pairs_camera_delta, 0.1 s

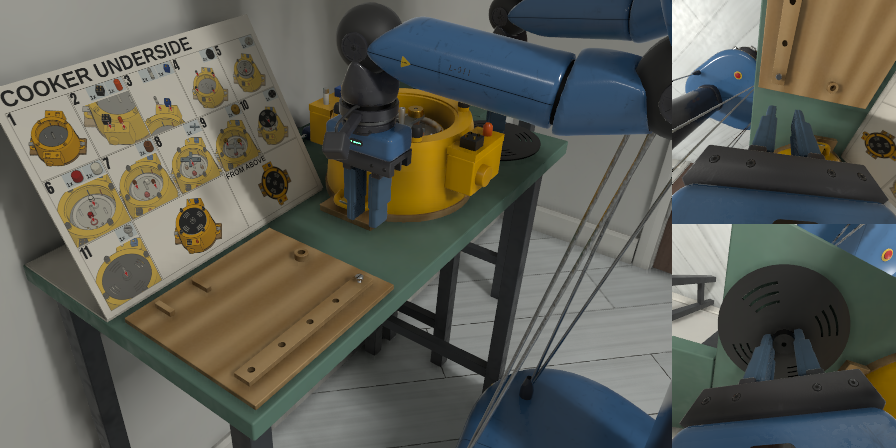R 301 -175 1217, 0 84 54, -12 54 -83, 30. L 40 -17 822, 1 84 54, -80 -32 51, 23. Base. Camera 520, 0 -84 -54

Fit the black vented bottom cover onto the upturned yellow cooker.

R: position x=+0 y=+0 z=+0 rotation rx=+0.1 ry=+0.0 rz=+0.0 grip=-30 | L: position x=-5 y=+32 z=-15 rotation rx=-0.3 ry=-10.1 rz=-6.1 | base forward=+0 left=+0 turn_left=+0.0
